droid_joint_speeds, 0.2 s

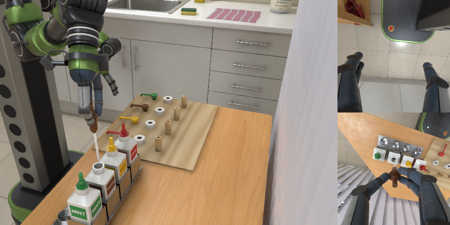R joints 28 23 101 -25 -92 -146, 536 -514 1048, 0 2 -100, -35 94 2, 18, tips 0 -18 145, 12 18 146, -12 18 146. L joints 1 -33 96 0 -103 -1, 122 222 696, 0 0 -100, -100 0 0, 126, tips 0 75 145, 12 -74 147, -12 -74 147. Torso joints 702. Base. Camera 871 -1015 1394, -27 82 -50, 95 31 1

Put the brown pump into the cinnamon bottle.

[-0.03, -0.12, -0.10, -0.04, 0.21, 0.10, 0.97, 0.000, 0.000, 0.000, 0.000, 0.000, 0.000, 0.000, 0.000, 0.000, 0.00, 0.00, 0.00, 0.00, 0.00, 0.00, 0.00, 0.000, 0.000, 0.000, 0.000, 0.000, 0.000, 0.000, 0.000, 0.000, 0.000, 0.000, 0.000, 0.00]
